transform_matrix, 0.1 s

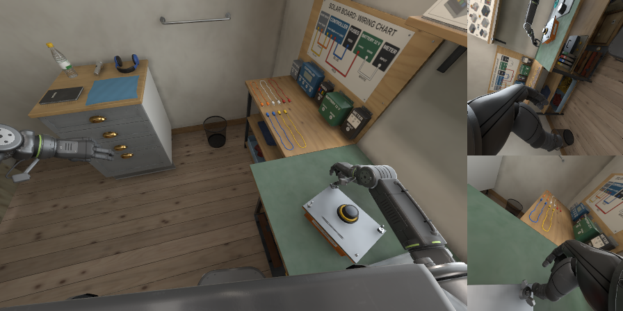R 452 -457 911, 0 0 -100, 100 -8 0, 20, tips 13 17 104, 13 62 105, 6 37 62, -8 33 55, -18 33 50. L 497 401 1091, 42 3 -91, -9 100 0, 56, tips 13 -5 105, 20 -74 106, 5 -74 106, -8 -34 55, -18 -33 50. Base. Head -5 52. Camera 128 -6 1535, 61 -5 -79, -9 -100 0
right matrix: 0.078 0.997 -0.002 0.452 0.997 -0.078 0.000 -0.457 0.000 -0.002 -1.000 0.911; gripper: 0.020; thumb: 0.013 0.017 0.104; index: 0.013 0.062 0.105; middle: 0.006 0.037 0.062; ring: -0.008 0.033 0.055; little: -0.018 0.033 0.050
left matrix: -0.902 -0.086 0.423 0.497 -0.080 0.996 0.033 0.401 -0.424 -0.004 -0.906 1.091; gripper: 0.056; thumb: 0.013 -0.005 0.105; index: 0.020 -0.074 0.106; middle: 0.005 -0.074 0.106; ring: -0.008 -0.034 0.055; little: -0.018 -0.033 0.050
base: 0.000 0.000 0.000
head: -0.088 0.911

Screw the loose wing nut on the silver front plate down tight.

right matrix: 0.043 0.999 -0.003 0.444 0.999 -0.043 0.000 -0.460 0.000 -0.003 -1.000 0.911; index: 0.013 0.063 0.105; little: -0.017 0.033 0.050
left matrix: -0.902 -0.086 0.424 0.496 -0.080 0.996 0.033 0.401 -0.425 -0.004 -0.905 1.091
